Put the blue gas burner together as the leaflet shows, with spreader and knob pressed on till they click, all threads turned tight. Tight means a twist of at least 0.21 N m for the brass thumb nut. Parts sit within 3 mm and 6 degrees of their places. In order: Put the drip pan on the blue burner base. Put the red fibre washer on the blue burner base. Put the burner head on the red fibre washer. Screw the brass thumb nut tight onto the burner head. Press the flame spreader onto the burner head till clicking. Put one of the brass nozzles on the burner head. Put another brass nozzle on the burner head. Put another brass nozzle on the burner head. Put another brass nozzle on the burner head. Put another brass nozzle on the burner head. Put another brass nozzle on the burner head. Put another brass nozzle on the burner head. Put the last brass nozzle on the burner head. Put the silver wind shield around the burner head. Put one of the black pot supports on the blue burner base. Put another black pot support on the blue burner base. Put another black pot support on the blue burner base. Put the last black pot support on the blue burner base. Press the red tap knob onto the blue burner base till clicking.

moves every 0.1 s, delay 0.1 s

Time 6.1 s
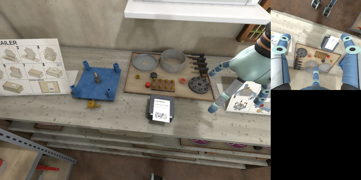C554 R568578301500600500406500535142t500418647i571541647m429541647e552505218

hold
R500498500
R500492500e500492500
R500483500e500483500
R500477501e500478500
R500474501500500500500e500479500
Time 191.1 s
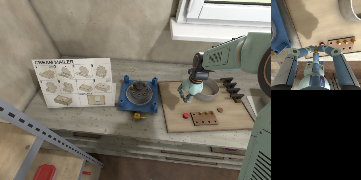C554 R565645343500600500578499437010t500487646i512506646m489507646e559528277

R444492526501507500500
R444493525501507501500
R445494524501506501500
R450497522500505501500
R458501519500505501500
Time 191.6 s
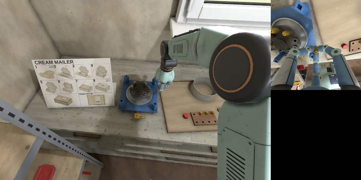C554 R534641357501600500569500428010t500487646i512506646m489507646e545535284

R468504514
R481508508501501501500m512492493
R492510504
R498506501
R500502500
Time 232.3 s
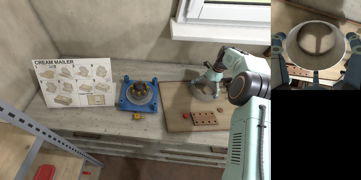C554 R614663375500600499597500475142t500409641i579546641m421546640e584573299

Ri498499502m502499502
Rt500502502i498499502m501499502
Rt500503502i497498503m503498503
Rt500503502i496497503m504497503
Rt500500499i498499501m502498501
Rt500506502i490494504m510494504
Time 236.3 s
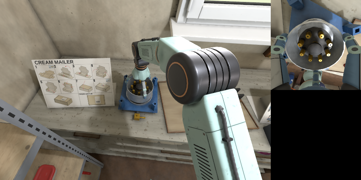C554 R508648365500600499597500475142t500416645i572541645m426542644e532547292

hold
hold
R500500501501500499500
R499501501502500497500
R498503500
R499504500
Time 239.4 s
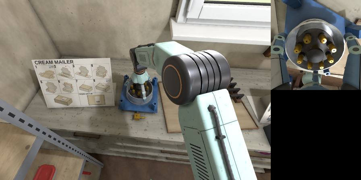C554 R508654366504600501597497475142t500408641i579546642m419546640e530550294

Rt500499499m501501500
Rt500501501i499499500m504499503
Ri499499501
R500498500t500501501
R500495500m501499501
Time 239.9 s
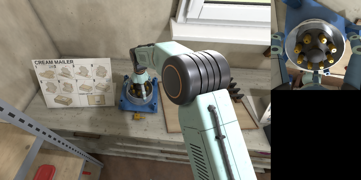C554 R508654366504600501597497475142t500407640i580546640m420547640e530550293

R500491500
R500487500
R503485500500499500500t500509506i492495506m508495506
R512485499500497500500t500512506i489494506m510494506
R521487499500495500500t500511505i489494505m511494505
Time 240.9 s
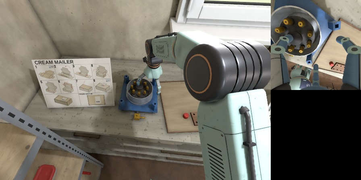C554 R526644365504600502600496493126t500424647i559534647m441534647e539542289

R540498498499487499500t500510500i490494500m510494500
R539499499499487499500t500510500i490494500m510494500
R539499499500487499500t500509500i490494500m510494500
R539499498500486499500t500509500i490494500m510494500
R539499498499486499500t500509500i490494500m510494500
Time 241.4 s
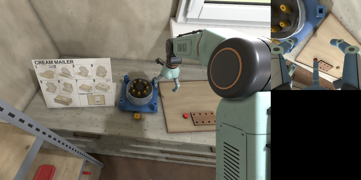C554 R548643364505600502598495518094t500438647i544526647m456526647e549538287

R539500499499486499500t500509500i490494500m510494500
R540500499499486499500t500510500i490494500m510494500
R539500498499486499500t500510500i489494500m511494500
R539500498500485499500t500511500i489494500m511494500
R539501498500485499500t500512500i490495500m510494500
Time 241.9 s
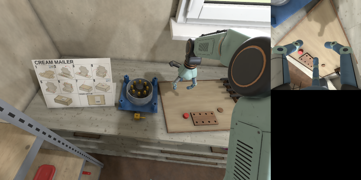C554 R570643362505600502590495544061t500453647i530517647m470517647e559538287

R540501499499485499500t500512500i495497500m505497500
R539501499499485499500t500513500i496498500m504498500
R539501498499485499500t500513500
R540500498499485499500t500503499i494496498m506497498
R540501498499485499500t500503500i500499500m501500500
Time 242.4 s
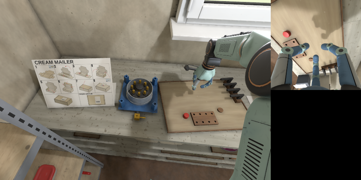C554 R592643361506600502573495568036t500472647i522513647m478513647e569540286

R539502498500485498500t500502500i501500500
R539502498500485498500
R538501499499486499500
R538502499499486499500t500501500m499500500
R539503498499486499500
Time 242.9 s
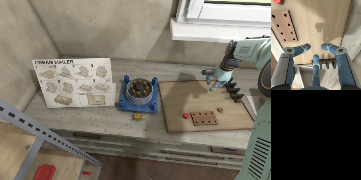C554 R613644360507600502551495586034t500474647i522512647m479513647e579544287

R540503498499486499500
R539503498499486499500
R539503498499487499500
R539504498500487498500
R538505498500487498500
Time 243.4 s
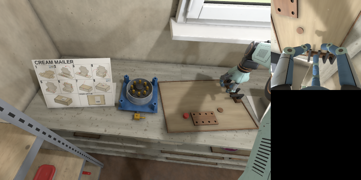C554 R637646359508600503524496597034t500475647i522512647m479512647e591554287

R538505498499488499500
R536506499499489499500
R533507499500490499500
R529508498500492499500
R524508499500493499500
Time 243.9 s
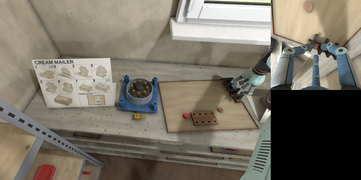C554 R654649358508600503506497600034t500475647i522512647m479512647e600565287

R519509499500494499500
R513511499500496499500
R508511499
R504508500
R501506500500500500500
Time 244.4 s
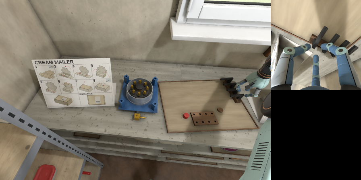C554 R663654357509600503498497600034t500475647i522512647m479512647e605576288

hold
hold
hold
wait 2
R499505503
R498509504500499500500
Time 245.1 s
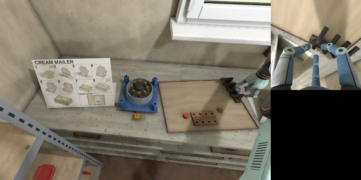C554 R663656358509600504498497600034t500475647i522512647m479512647e605577288

R498512503
R499513501t500505500i496498500m505497500
R500511501
R500507500t500503500i498499500m502499500
R500503500t500505498i494497497m506497497
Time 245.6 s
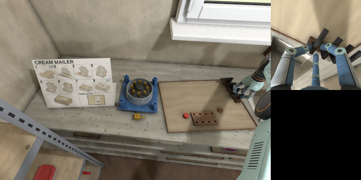C554 R662661359509600503497497600026t500479647i519511647m482510647e606581289

Rt500511496i487493494m513493494
Rt500515493i481489490m518489490
Rt500511495i488493494m512493493
Rt500514493i491492494m510491493
Ri495492496m506492495
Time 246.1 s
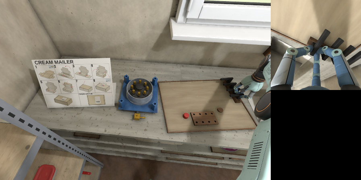C554 R662662359509600503497497600007t500483645i507506642m494506642e606581289

Rt500516492i494491495m507491495
Rm506491495
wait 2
R500493500i495490496m505490495
R499484501
R493474502500499500500
R484468504500498500500i495489495m505489495
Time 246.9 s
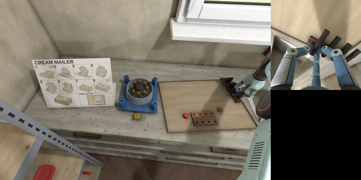C554 R661657359509600503497497600007t500483645i507506642m493506642e605579289

R467469507499496500500t500515493i490493493m510492493
R451474510499494500500
R442480512499492501500
R440484512499491501500
R440487512499491501500
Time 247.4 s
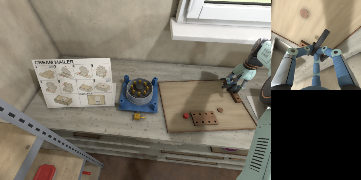C554 R635643365508600503484498599007t500483646i506506642m494506642e590557289

R440489513499492501500
R440491513499491501500
R438491512498490501500
R439492512498491502500
R439493513499491502500i492492493
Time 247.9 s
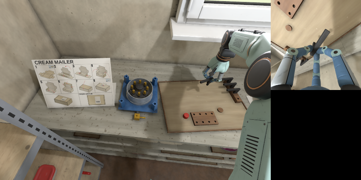C554 R605638371507600502469500595007t500483646i506506642m494506642e577550291

R439493513499491501500
R438493512499491501500
R438494512499490501500
R439495512500491501500
R439496513500491502500
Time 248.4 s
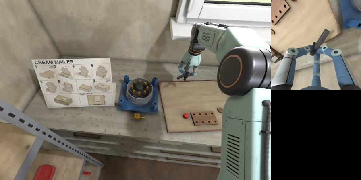C554 R567634379505600502451501587007t500483646i506506642m494506642e558549295

R440496512499492502500
R442497512499492501500
R446499511500493501500
R455502509500495501500
R465505507500496501500
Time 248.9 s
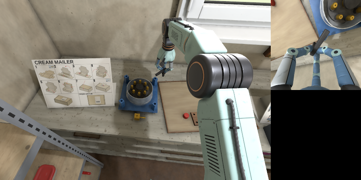C554 R540633385503600502441501580007t500483646i506506642m494506642e547556299

R479508504
R491510502
R497506501i492491494m508491494
hold
hold
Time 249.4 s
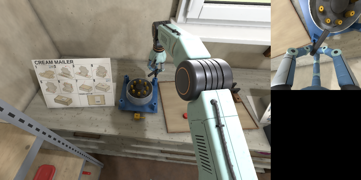C554 R532637387503600502439500579007t500483646i506506642m494506642e542562301

hold
R501500499
hold
hold
hold
R500500500498500500500
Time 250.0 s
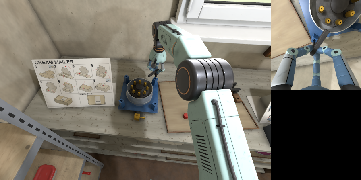C554 R532637387502600502439500579006t500483646i507506642m495506642e542561301

R500502500494500502500
R500504500494500502500
R500505500
R500504500
R500504499
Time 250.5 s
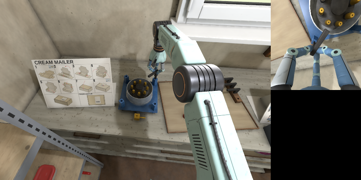C554 R532639387501600495438504579006t500483646i507506642m495506642e542568304

R500505500
R500505500
R500505500
R500505500m508490493
R500505500
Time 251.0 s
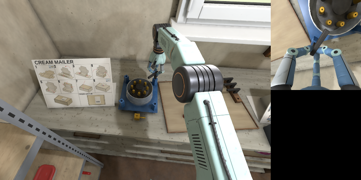C554 R532642387501600495439504579006t500483646i507506642m495506642e542569304

R500505500
R500505500
R500505500
R500505500
R500505500
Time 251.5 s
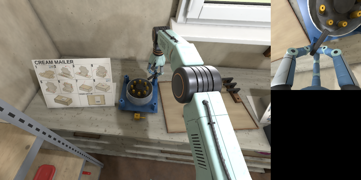C554 R532645387501600495439504579006t500483646i507506642m494506642e542570305

R500503500
R500500500
hold
hold
hold
Rm507490494
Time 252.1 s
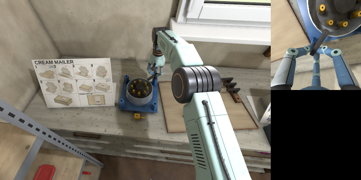C554 R532646387501600495439504579006t500483646i507505642m495506642e542571305

hold
Rm508492494
R501500500t500507497i496496498m503495498
Rt500499500i501500500m499500500
Rt500498500i502501500m498501500
Rt500496500i504502500m496502500
Rt500495500i508504502m492504502
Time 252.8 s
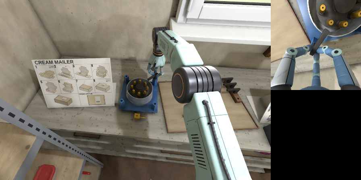C554 R532646387501600495439504579011t500480646i508507642m493507642e542571305

Rt500495500i511505503m488505503
Rt500498500i509504503m490504503
Ri506502503m493502503
R500497500i503501502
R500491500
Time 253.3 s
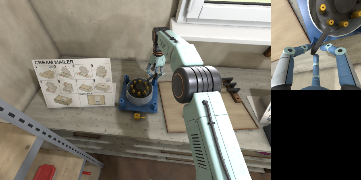C554 R532645387501600495439504579030t500476647i520512646m480512646e542570305

R505485498500505500500i501500500m499500500
R514482494500512500500t500499500i502501500m498501500
R523485491500521499500
R529491490501528499500
R529497489501532499500
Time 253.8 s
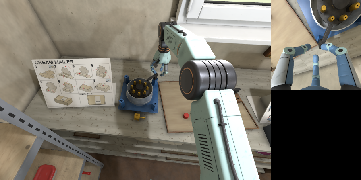C554 R539638384500600496459504591033t500475647i521512647m479512646e545563302

R528498489501533499500
R527499490501533499500
R526500491501533499500
R526501491500533499500
R526502490500533499500
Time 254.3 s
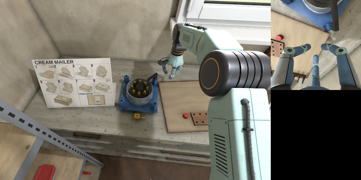C554 R555638377500600498527502596034t500475647i522513647m478513646e554551296

R526502490501533499500
R526502490501533500500
R527503490501533500500
R527505490501533499500
R526507491501531499500
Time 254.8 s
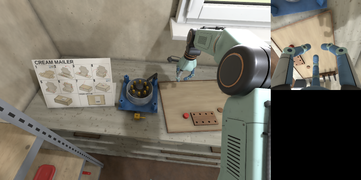C554 R570640372500600500578500562034t500475647i522513647m478513646e561546292

R526510490500529500500
R520512492500521500500
R511511496500511500500
R503508499500504500500
R501503500
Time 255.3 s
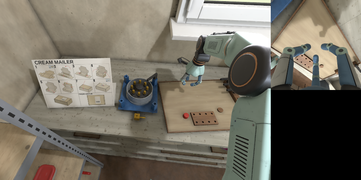C554 R578645368500600500594500533034t500475647i522513647m478513646e566546292

hold
hold
hold
B500498500
B502493500
B503486500
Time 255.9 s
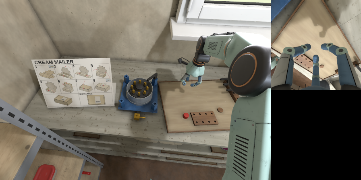C554 R579645368500600500594500533034t500475647i522513647m478513646e566546292

B505480500
B506474500
B507470500
B507468500
B507467501
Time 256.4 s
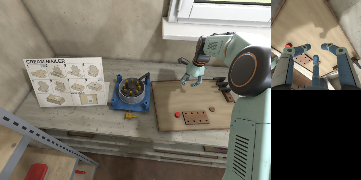C554 R579645368500600500594500533034t500475647i522513647m478513646e566546292

B507468501
B507469500
B506473500
B505477500
B504483500
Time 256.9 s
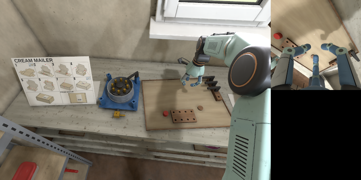C554 R578645368500600500594500534034t500475647i522513647m478513646e564546292

B503490500
hold
hold
hold
hold
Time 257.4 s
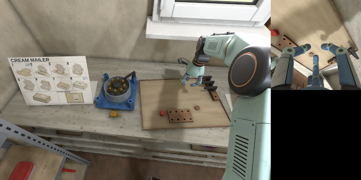C554 R579645368500600500594500534034t500475647i522513647m478513646e566546291

hold
hold
hold
R504496500500502500500
R511492500500507500500
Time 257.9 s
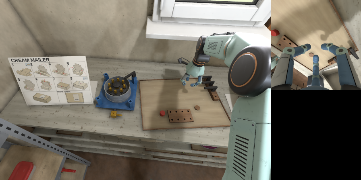C554 R579644368500600500595500532034t500475647i522513647m478513646e566546291

R521492501500517499500
R529495501500528499500
R533499502500534499500
R533501502500535499500
R532502501501535499500
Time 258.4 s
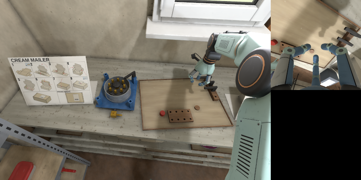C554 R594642369501600500598499482034t500475647i522513647m478513646e572549292

R530503501501535498500
R529503501501536498500
R529504501501536499500
R530505501501536499500
R530506501501535498500
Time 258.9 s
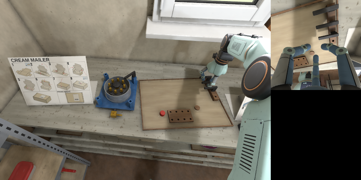C554 R609644369503600500570498428034t500475647i522513647m478513646e579553293

R530507502502535498500
R530510502502535499500
R528515501502533499500
R523519501502528499500
R514517500501517499500
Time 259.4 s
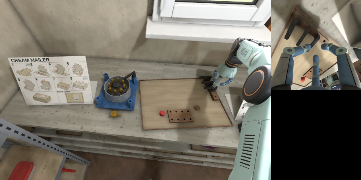C554 R625650370505600500512499401034t500475647i522513647m478513646e586563294

R505513500500506499500
R500507500
hold
R500500500
hold
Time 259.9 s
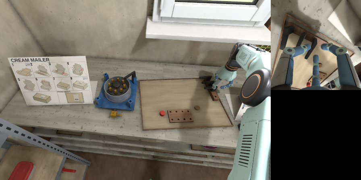C554 R628655370506600500502500400034t500475647i522513647m478513646e589568295

hold
R500505501
R500509501500499499500
R500512500
R499513499499499500500t500505500i496498500m504498500
R499511500
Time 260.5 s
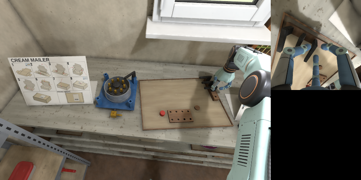C554 R628659370507600500503499400034t500475647i522513647m478513646e589569296

R500507501i496497500m504498500
Rt500502499i497498499m503498499
Rt500508497i490494496m509494496
R500500499t500510496i487493494m512493494
Rt500513494i484491491m516491491
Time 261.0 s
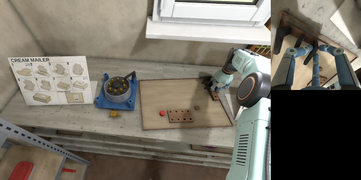C554 R628661370507600499504499400017t500483645i514508645m486508645e589572297

R500500500t500514494i487491492m513491492
Rt500515492i492491494m509491494
Rt500516492i494491496m506492496
Ri495491496m505492496
Rm505491496
